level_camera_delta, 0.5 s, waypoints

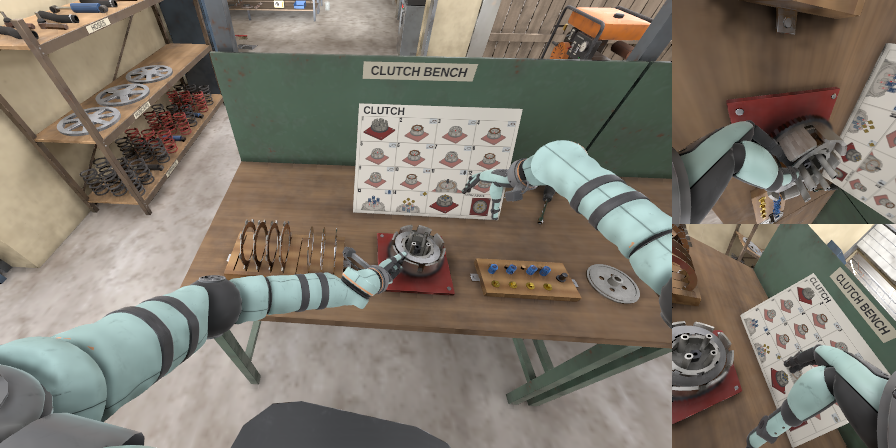R 349 486 513, 0 100 0, -39 0 92, 81, tips 13 -10 103, 18 89 104, 3 90 105. L 175 616 445, 74 -15 66, -14 -99 -6, 0, tips 13 -31 104, 14 -44 104, 6 -38 52. Base. Head 11 47. Camera 703, 0 74 67, 100 0 0

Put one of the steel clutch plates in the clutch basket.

R500500500t500500500i500500500m500500500 L481491485500499499508t500505500i498486502m499501508 B500500500 E500500
